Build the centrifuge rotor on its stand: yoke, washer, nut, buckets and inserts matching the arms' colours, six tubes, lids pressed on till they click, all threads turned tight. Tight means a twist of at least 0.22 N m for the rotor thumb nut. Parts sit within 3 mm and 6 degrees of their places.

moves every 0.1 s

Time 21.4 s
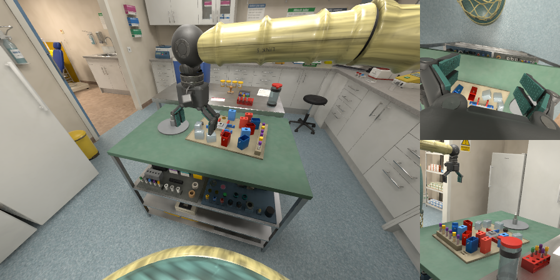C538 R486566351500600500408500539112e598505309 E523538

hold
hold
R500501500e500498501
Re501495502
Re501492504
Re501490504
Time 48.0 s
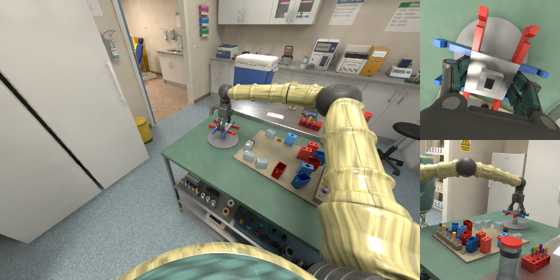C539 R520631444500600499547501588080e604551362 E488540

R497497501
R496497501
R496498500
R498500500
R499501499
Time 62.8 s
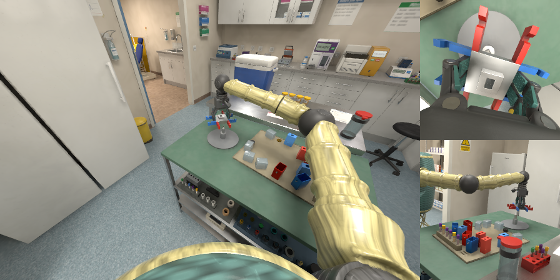C539 R515620449501600501402501482080e601576366 E488540

R504497495500519500500
R504496495500519500500
R504497496500519499500
R504497496500519499500
R504497496501519500500
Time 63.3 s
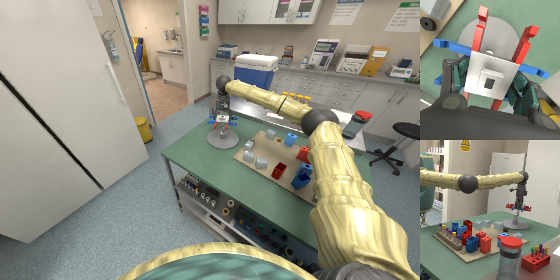C539 R517620447502600500402502518080e603575365 E488540

R504497495501519500500e505503498
R504497495500519500500
R504497496500518500500
R504496496500518500500
R504497495500519500500
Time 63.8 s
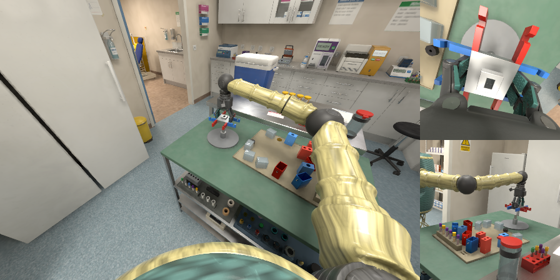C539 R520618445501600500414501552080e606574364 E488540

R504497495500519500500
R504497496500519500500
R503498495500519500500
R503497495500519500500e505503498
R504497495500519499500
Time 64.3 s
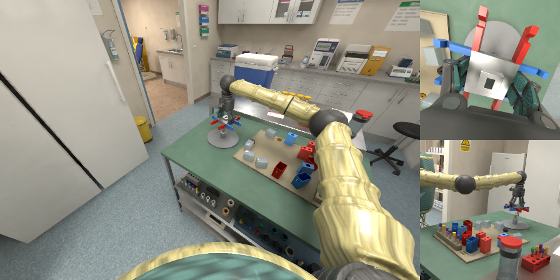C539 R522619443501600499439501579080e609576363 E488540

R504497496500519499500
R504499496500519500500
R504496496501519500500
R504497495501519500500
R503497495500519500500
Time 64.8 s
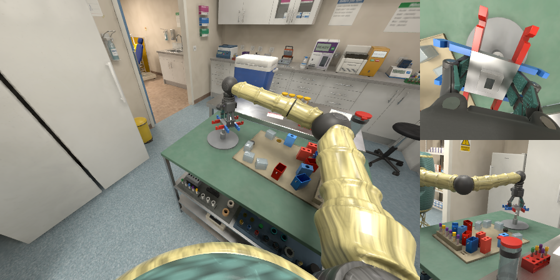C539 R525621441501600499471501596080e612577361 E488540

R503497496500519500500
R504497496500519500500
R505497495500519500500e505503497
R504497495500519500500
R503497496500519499500
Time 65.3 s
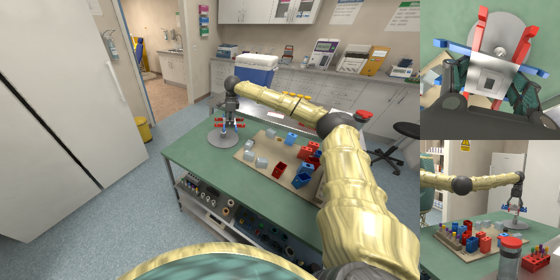C539 R527618439500600498507502600080e615575360 E488540

R503495496500519499500
R503497495500518500500
R504497496501518500500
R505497497500517500500
R504498496500515500500
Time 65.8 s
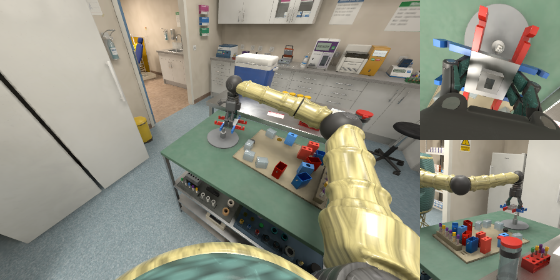C539 R529618437500600498541502591080e617574358 E488540

R502498496500512500500e504505498
R501499497500509500500
R500501498500506500500
R499503499500503499500
R499501499
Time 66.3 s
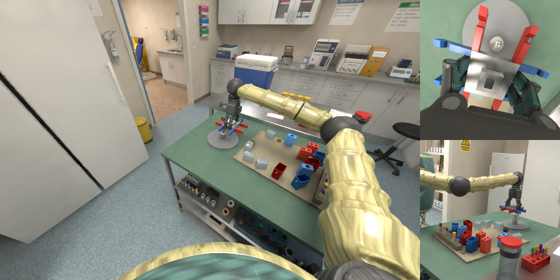C539 R530622436500600498554502584080e619578357 E488540

R499500499500501500500
R500499499
hold
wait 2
R499497499
hold
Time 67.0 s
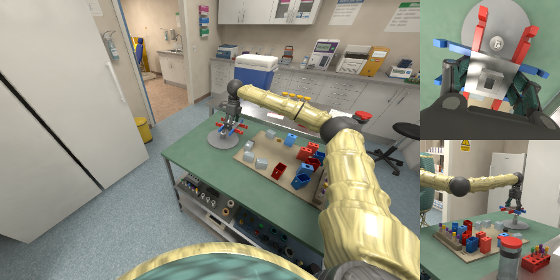C539 R530623436500600498555502583080e619579357 E488540

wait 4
R497497500
R495497502
R491497505
R489497506
R487497507501501500500
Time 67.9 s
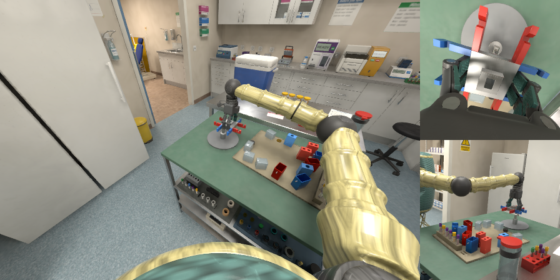C539 R527623438500600498555502583080e615578359 E488540

R487497508
R487497508
R488497508
R488498507
R490501505
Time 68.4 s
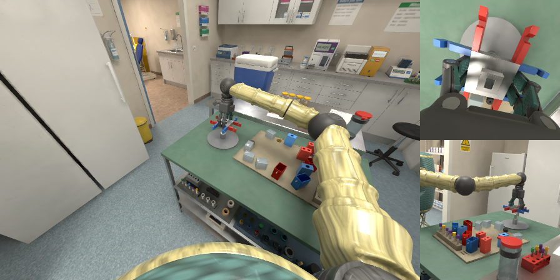C539 R521623443500600498556501583080e609578363 E488540

R494509503
R496516501
R498516500
R500513499
R500508498e500509500
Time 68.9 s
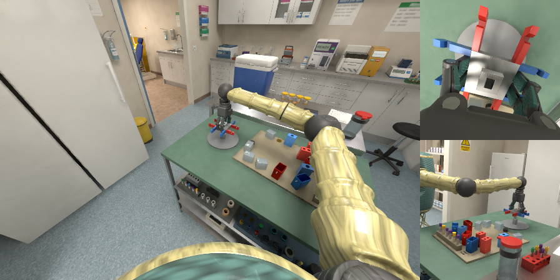C539 R519631444500600499556501583080e607581363 E488540

R499505499500499500500e499508500
R499503499e500502500
R499504499500498499500
hold
hold
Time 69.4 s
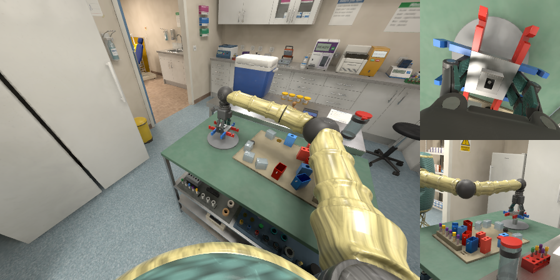C539 R519634444500600499554501584080e607583363 E488540

hold
hold
R499505499
R499512499
R500514498
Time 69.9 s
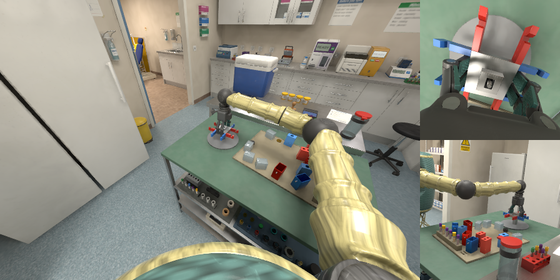C539 R519638444500600499554501584080e607584364 E488540

R500510498
R499504498500499500500
R499499498500497500500
R499498498500495500500
R499498498500495500500
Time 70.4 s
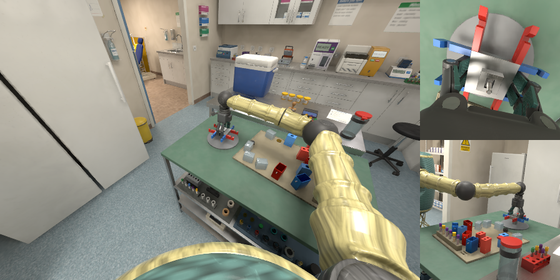C539 R519641444500600499552501585080e607586363 E488540

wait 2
R499498498500500499500
R499498498500504499500
R499498498500504500500
R499498499500502500500
hold
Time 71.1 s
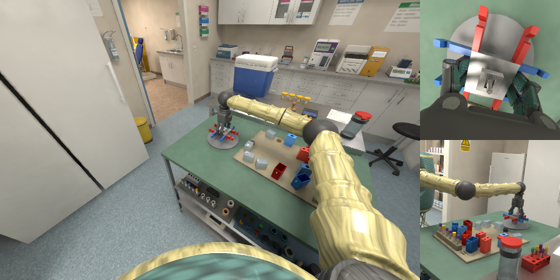C539 R519641444500600499556501583080e607586363 E488540

hold
R499500499500500500514
hold
R500499499
hold
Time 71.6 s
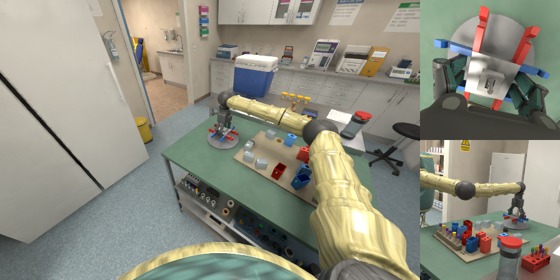C539 R519640444500600499556501583094e607586363 E488540

R500496500
R500490500
R499479499
R499469499e499491501
R500467500
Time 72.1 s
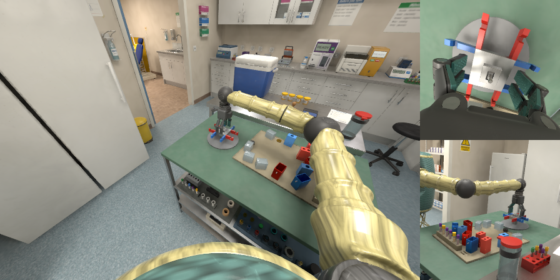C539 R519632444500600499556501583094e607582364 E488540

R501474500
R505483499
R510493498
R516498499500501500496
R521500499
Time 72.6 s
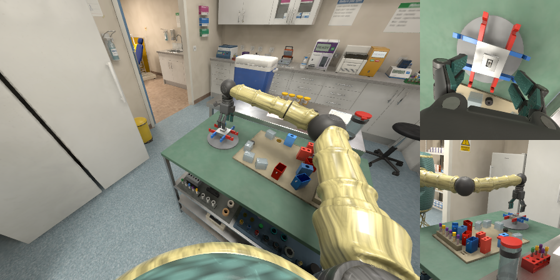C539 R523625444500600499556501583094e610579362 E488540

R527500498500501500479
R532499497500501500500
R539499496500502499475e525501485
R544499496500502499500e528502482
R549499496500502500481e530501480
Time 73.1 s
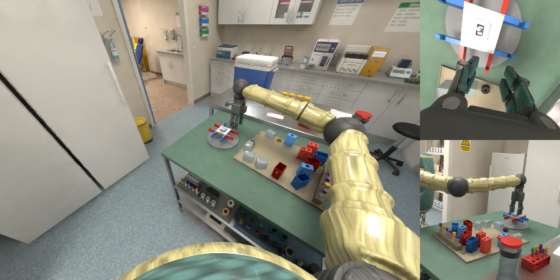C539 R542624442500600499558500581054e623579355 E488540

R553499496500502500500e532499477
R555500495500502500500e531501475
R555499495500503500500e531501474
R556499495e529500474
R556500495500502499500e526499476
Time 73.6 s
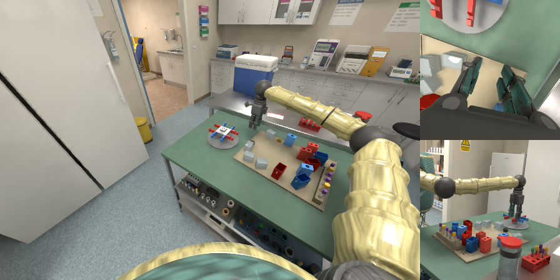C539 R572624440499600500561501579043e640579342 E488540

R555500495500503499500e524499476
R553500495e522499477
R550499495500502500500e519499479
R545499496500502500500e516499482
R539499496500502499500e512500485
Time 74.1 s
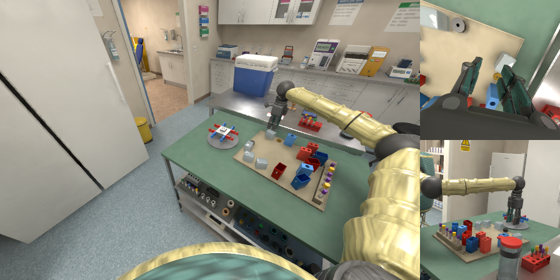C539 R600625438499600500565501576043e651579330 E488540

R532499497e510501487
R527500497500501499500
R522501498500501500500
R516503498500501500500
R510505498
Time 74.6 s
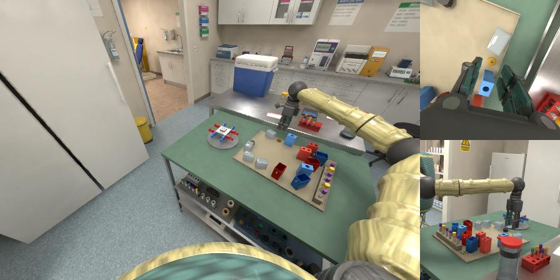C539 R614625437500600500566500575043e655579325 E488540

R505507499
R502506500
R500505500
hold
R499500499
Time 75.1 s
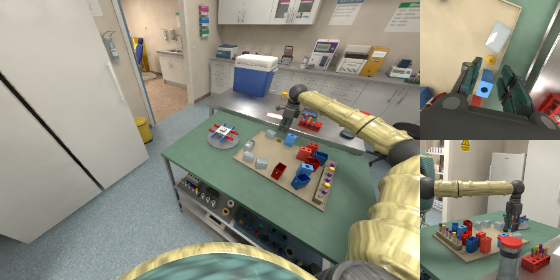C539 R616629437500600500566500575043e655580324 E488540

hold
hold
hold
R500507501500500500470
R500516502
R500526501
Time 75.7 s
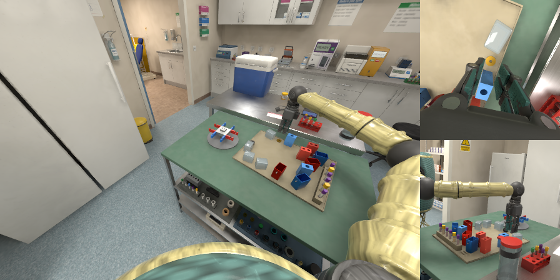C539 R616632438500600500566500575022e655580325 E488540

R500532500
R500534499
R499531499501500500500
R499525499e500509500
R499518499e500510499
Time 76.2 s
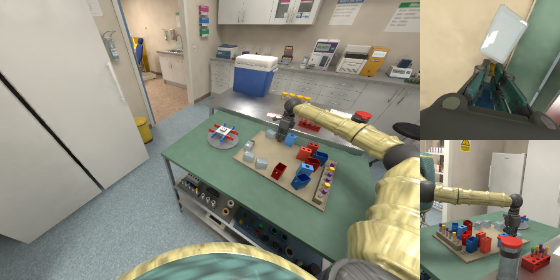C539 R616648438500600500566500575013e655584324 E488540

R499509499e500504500
hold
R498501498
R496501496
R495501495
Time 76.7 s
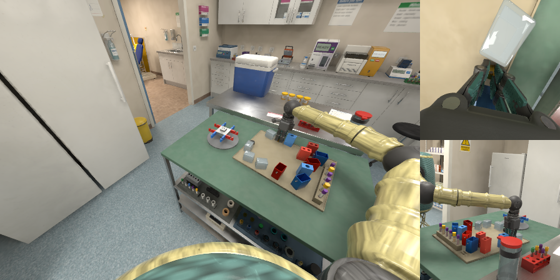C539 R616650437500600501567499575013e656585324 E488540

R495501495
R497499497
R499497498499500500530
R500495499
R500494500
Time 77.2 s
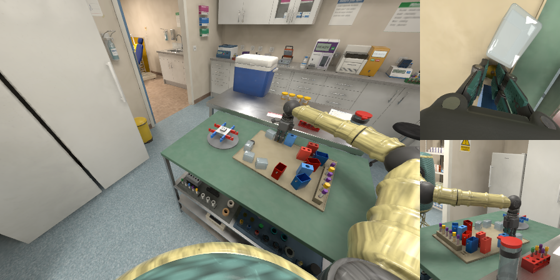C539 R614650436500600500566500575029e656585323 E488540

R499496500
hold
hold
hold
hold
R499494499
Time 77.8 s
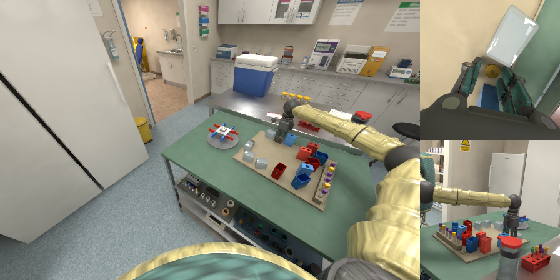C539 R614649436500600500566500575043e656585323 E488540

R499491499
R499495500
R499501500
R500504500
R500503499
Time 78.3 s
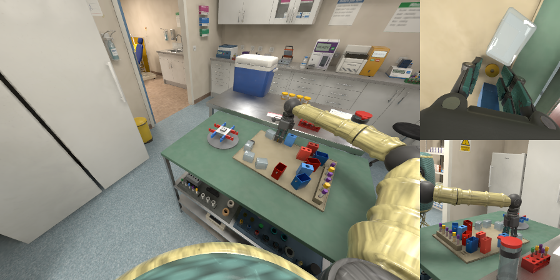C539 R614648436500600500566500575043e656584323 E488540

R499502499
hold
hold
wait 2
R501500502501500500495
R502501504
